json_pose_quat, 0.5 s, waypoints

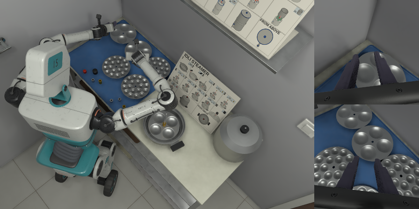R 565 -221 995, 60 24 -77, 28 -96 -8, 38. L 801 21 951, 84 -3 -54, 19 -92 34, 38. Base. Camera -455 -540 2394, 46 7 -88, 26 -96 6
{"right": {"position": [0.565, -0.221, 0.995], "rotation": [0.084, -0.932, -0.119, -0.331], "gripper": 0.038}, "left": {"position": [0.801, 0.021, 0.951], "rotation": [0.107, 0.861, 0.168, 0.469], "gripper": 0.038}, "base": [0.000, 0.000, 0.000]}

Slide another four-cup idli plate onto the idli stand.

{"right": {"position": [0.674, -0.182, 0.964], "rotation": [0.131, -0.913, -0.068, -0.380]}, "left": {"position": [0.803, 0.023, 0.938], "rotation": [0.110, 0.862, 0.161, 0.468]}}
